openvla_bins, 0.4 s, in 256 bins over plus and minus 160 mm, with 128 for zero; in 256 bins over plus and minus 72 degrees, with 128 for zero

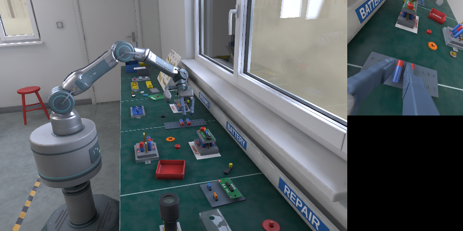R 68 -8 1465, 11 92 -37, -99 7 -12, 24. Base. Camera 629, -5 -92 -39

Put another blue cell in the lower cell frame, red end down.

130 142 135 128 128 128 68 128 128 128
